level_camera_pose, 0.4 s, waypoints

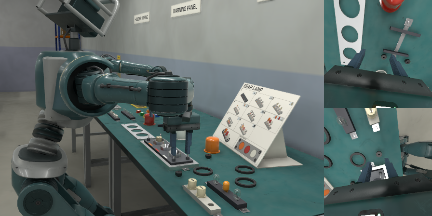R 68 332 1001, 0 100 1, -95 1 -32, 38. L -8 333 1566, 1 100 0, 93 -1 38, 70. Base. Camera 419, 0 19 98, 100 -2 0
R517583500500600501405501468038 L498583641501600500593499538070 B500500500

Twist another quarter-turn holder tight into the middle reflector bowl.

R524586471500600500407500463038
